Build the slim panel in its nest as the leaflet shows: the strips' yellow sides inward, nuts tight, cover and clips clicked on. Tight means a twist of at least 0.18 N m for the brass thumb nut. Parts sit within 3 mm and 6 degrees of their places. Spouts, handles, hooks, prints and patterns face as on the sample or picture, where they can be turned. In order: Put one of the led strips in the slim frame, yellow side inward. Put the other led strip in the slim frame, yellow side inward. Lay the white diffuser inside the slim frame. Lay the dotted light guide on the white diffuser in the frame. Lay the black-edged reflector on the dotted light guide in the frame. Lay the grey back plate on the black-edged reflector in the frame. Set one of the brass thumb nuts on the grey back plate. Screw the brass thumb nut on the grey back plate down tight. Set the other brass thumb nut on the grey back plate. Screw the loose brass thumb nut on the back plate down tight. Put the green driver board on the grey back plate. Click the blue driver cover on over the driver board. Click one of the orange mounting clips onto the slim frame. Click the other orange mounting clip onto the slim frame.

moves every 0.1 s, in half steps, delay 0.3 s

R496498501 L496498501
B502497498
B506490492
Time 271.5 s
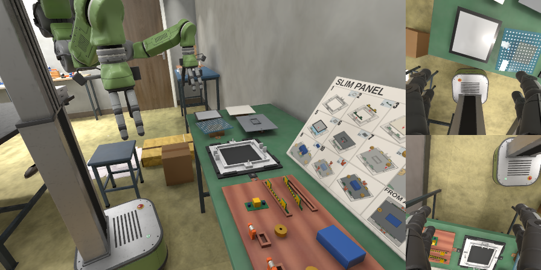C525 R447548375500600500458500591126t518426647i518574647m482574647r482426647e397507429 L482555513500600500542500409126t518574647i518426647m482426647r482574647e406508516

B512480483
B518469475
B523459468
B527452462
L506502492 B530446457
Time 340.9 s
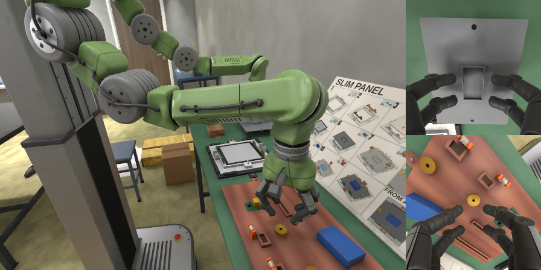C525 R537588335506600507418501557028t518478647i518522647m482523646r482478647e460526355 L556595481500600500600500508047t519531631i518469631m482469631r482531630e480518470

R505500617500474500500t500506498i500491497m500492498r500508497
R506500619502474499500t500501500i500499500m500499500r500501500
R506502619504474499500t500503499i500496499m500496499r500504499
R506502619504474499500t500498501i500503501m500501501r500497501
R506502619502474499500r500498501
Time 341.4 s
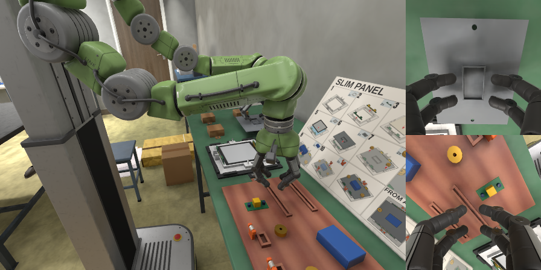C525 R538586356504600508410501543017t518483646i518516646m482518646r482483646e458526361 L556594481500600500600500508047t519531631i518469631m482469631r482531630e480518470

R506500619502474499500
R506500621502474499500
R506502621504474501500
R506500619504474499500
R506500619502474499500
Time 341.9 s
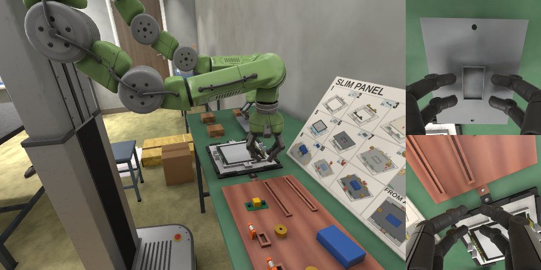C525 R540587391502599510402500518017t518483647i518516646m482517646r482483647e462525368 L556595481500600500600500508047t519531631i518469631m482469631r482531630e480518470

R506500619502474499500
R505500611502476499500
R504502599504478499500
R503508568504484499500
R500514537502492499500
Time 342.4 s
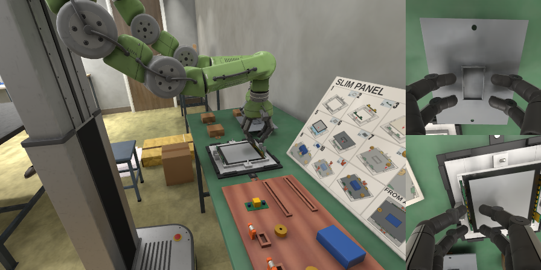C525 R542588424499599511400500494017t518483647i518516646m482517646r482483647e472521381 L556595481500600500600500508047t519531631i518469631m482469631r482531630e480518470

R500512513502496499500
hold
hold
hold
R499498498
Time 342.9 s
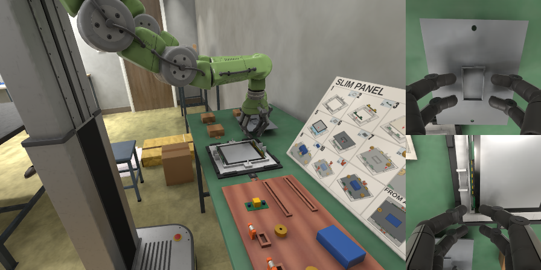C525 R542591437498599512401500483017t518483647i518517646m482517646r482483647e478517390 L556595481500600500600500508047t519531631i518469631m482469631r482531630e480518470

hold
R498502499
R498510499
R498516499
R498520499
R497522497
